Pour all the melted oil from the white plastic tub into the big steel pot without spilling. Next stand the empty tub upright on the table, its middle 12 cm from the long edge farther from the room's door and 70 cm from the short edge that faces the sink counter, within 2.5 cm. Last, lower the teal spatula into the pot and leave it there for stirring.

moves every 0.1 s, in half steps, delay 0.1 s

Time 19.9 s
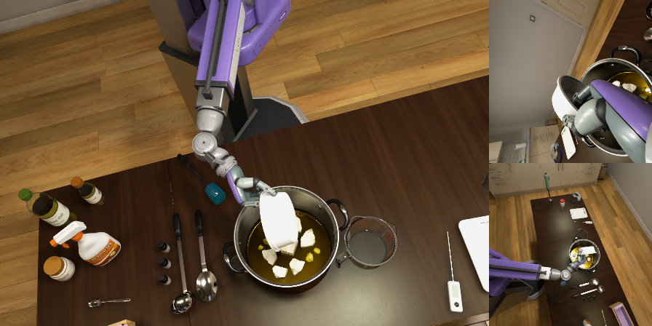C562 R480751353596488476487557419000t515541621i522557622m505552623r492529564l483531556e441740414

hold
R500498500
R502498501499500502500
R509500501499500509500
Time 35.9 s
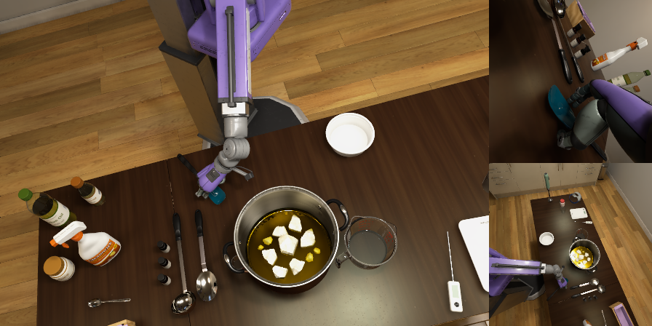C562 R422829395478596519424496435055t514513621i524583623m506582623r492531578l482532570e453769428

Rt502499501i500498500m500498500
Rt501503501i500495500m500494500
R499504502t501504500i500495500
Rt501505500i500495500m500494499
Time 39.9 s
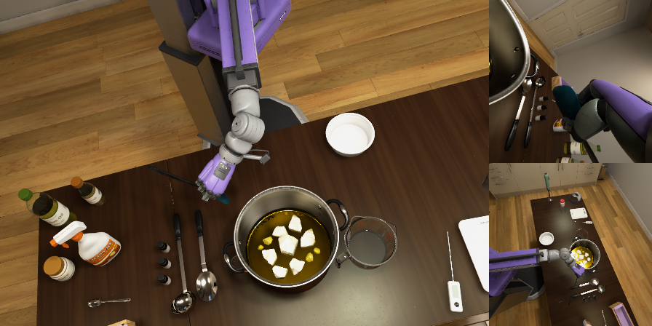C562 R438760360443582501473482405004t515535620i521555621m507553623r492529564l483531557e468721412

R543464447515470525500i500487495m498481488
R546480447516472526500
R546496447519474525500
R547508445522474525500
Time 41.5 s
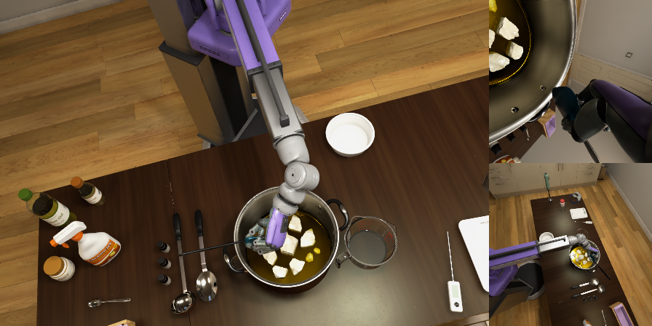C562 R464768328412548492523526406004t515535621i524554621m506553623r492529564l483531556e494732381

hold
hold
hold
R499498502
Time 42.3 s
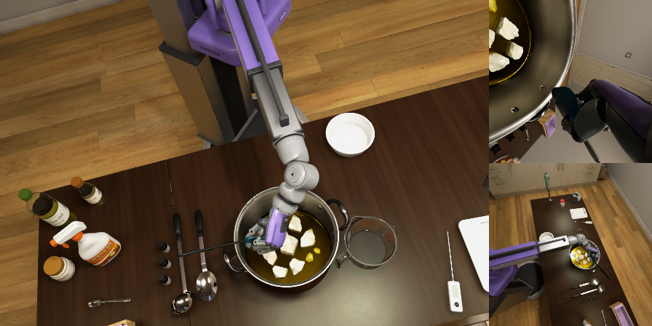C562 R464769328413548492523526406005t515534621i524554621m506553623r492529564l483531556e494732381

R512538489502500497500i499496499m499482489
R517552485502500497500
R516566487501500496500
R512570493501500496500t499521491i499494498m499481488
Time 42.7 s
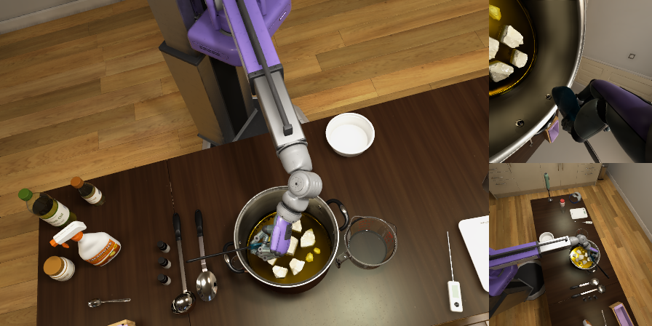C562 R467780325414550493524527407005t515534621i524555621m505553623r492529564l483531556e496740378

R506570499t500524489i498493498m499480487
R503564499t500527487i498491497m498478485
R500554500t501528486i498490497
R501544503501502496500t500525488i498493497m498479486
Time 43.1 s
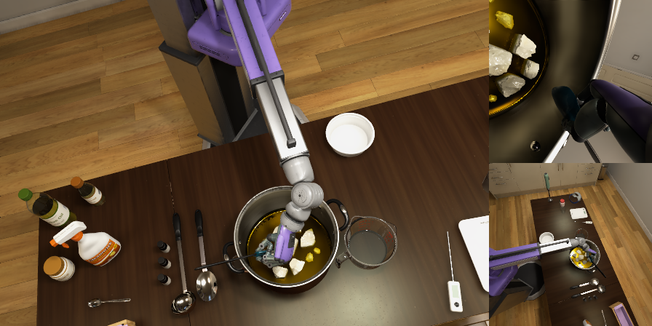C562 R468794325414551493524527407004t515535621i524554621m506553623r492529564l483531556e496752377

R502534504498504492500t499521491i499496499m498482489
R504528505497506491500t499520492m498483490
R507524505498506489500
R507522505499508487500i499494498
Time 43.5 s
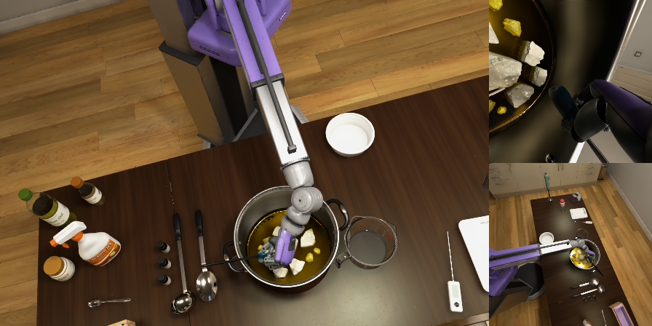C562 R469801325417556495522525406005t515534621i524555621m506552622r492529564l483531556e496757376

R505522503499508487500
R505522503499506487500t499521491
R505522503499506487500t499523490m498484490
R504522505499506484500t499521491m498485491
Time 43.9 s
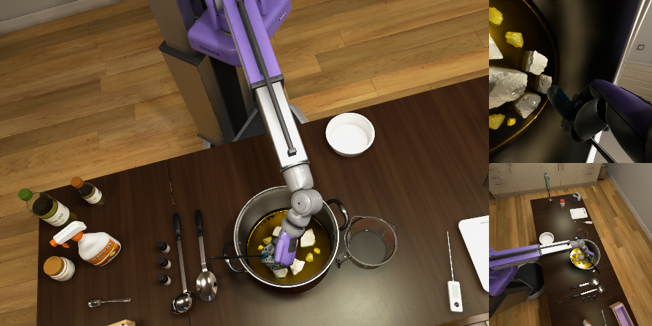C562 R471806326422563499519522404005t514534621i524555621m506552622r492529564l483531556e496759376

R505524503500506483500
R503522502500506483500
R502520504500504486500
R502518504500504486500t500523490i498494498m497485491
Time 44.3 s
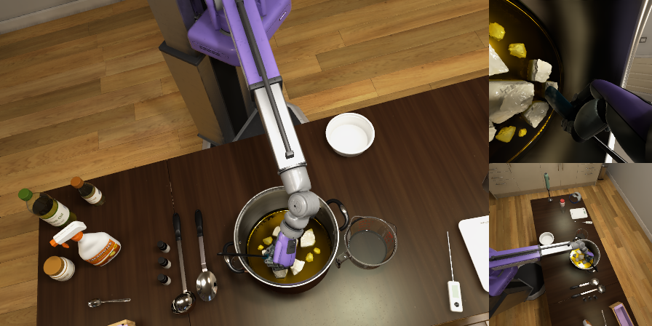C562 R472811327430571502518520404004t514534621i524555621m507551622r492529564l483531556e494761375

R501514503501504488500t500522490m497486491
R500508500500502493500
R500502500
hold
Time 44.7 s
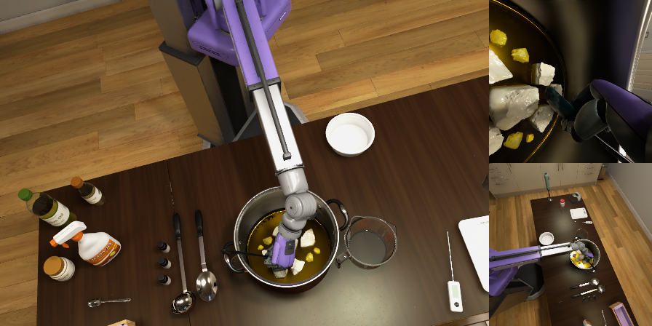C562 R472814327434575503517519403004t514534621i523555621m507551621r492529564l483531556e492762375

hold
Rt500511496i499497499m499493496r500500499
Rt500500501i500499500m500500501r500500501
Rt500499500i500501500m500501500r499500500
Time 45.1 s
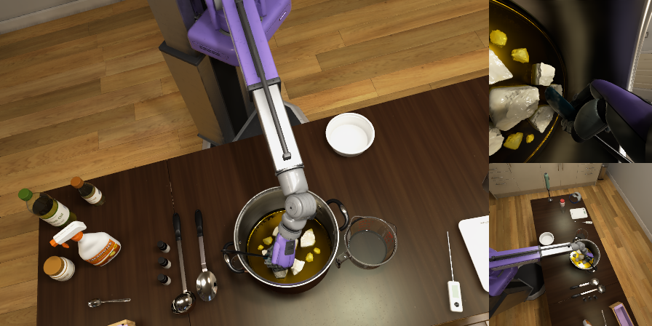C562 R472814327434575503517519403006t515532622i523555621m507551622r492528564l483531556e492762375

Rr500500499
Rt499500499i500501500m500501499r500500499
Ri500501500
Rt499497499i500505501m500505499r500500501l500500501
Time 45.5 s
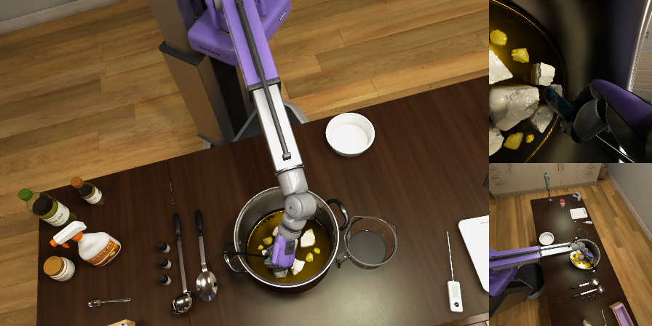C562 R472814327434575503517519403010t514530622i523557622m507554622r492528564l483531556e492762375

Rt500493500i500510501m500515500r499501505l500500502
Rt501490500i500513501m500518501r499501505l499500508
R501500503t501489501i500514501m499516502r499503507l499501511
Rt501490501i500513500m499512501r500502507l500501507
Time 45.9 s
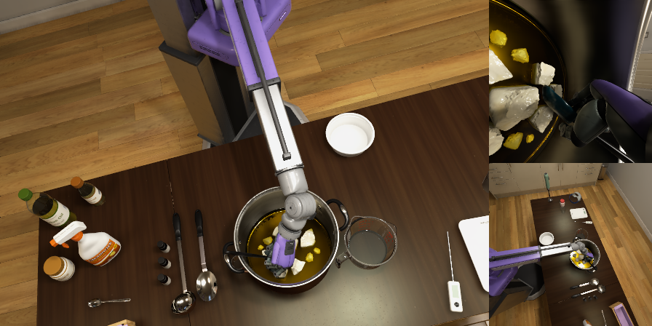C562 R472814327434575503517519403035t515521621i523570624m507571622r491530571l482531563e492762375

Rt500490500i500511499m500510500r500501507
Rt500491500i500510499m500510500l500501502
Rt500494500l500501505
Rt500498500
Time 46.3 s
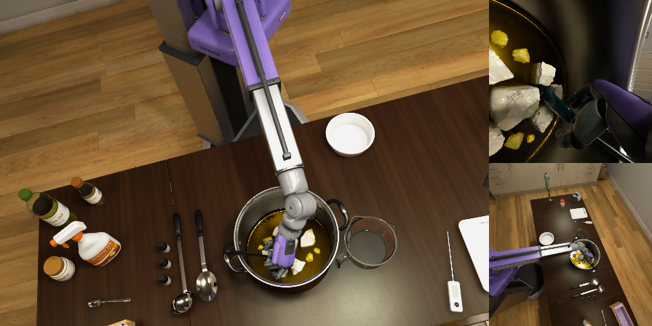C562 R472814327434575503517519403058t515510622i523583623m506583623r492531577l482532568e492762375

Rt500501500
R499494502t500501500
R499488502
R500478500
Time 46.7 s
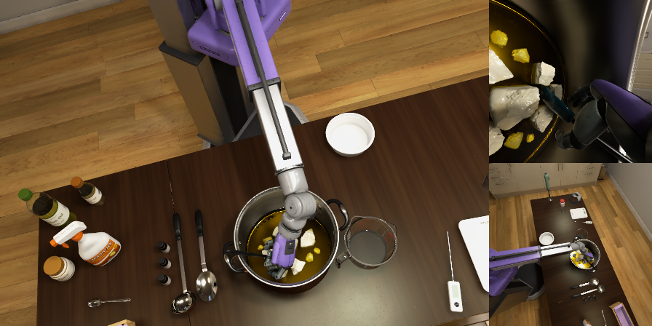C562 R472813327434575503517519403058t515511622i523584623m506584623r491531578l482532570e492761375

R500466500
R499454502
R499440502
R501428503
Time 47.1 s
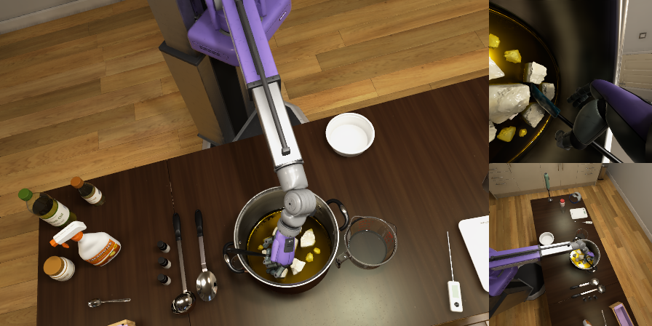C562 R472804327434575503517519403058t515511622i523584623m506584623r491531578l482532570e492753375

R499420504
R500414507
R499408509
R498406513
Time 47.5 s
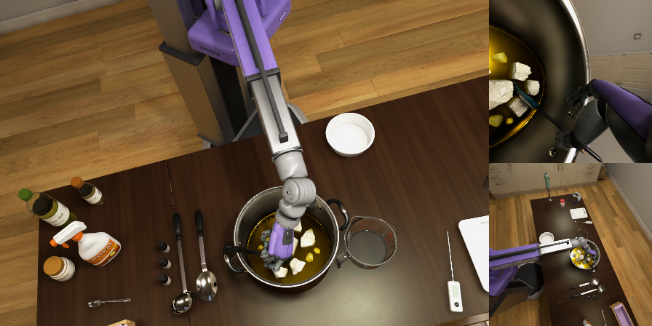C562 R472786328434575503517519403058t515511622i523584623m506584623r491531578l482532570e492738377

R498406518
R498414518
R497426515500502500500
R498442513
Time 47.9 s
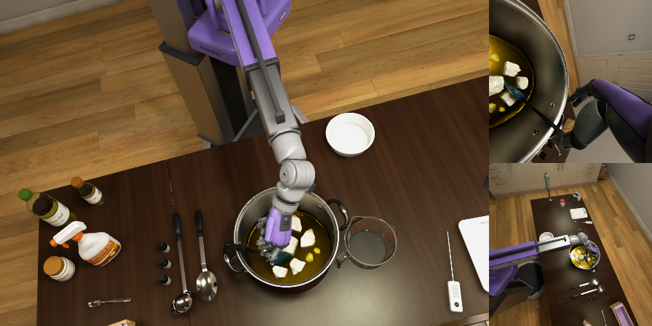C562 R472768331434575503517519403058t515511622i523584623m506584623r491531578l482532570e491722380

R499460509
R498476506
hold
hold
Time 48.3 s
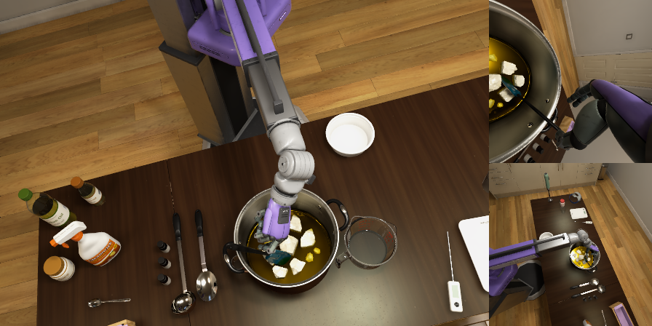C562 R472762332434575503517519403058t515511622i523584623m506584623r491531578l482532570e491718381

hold
hold
hold
hold
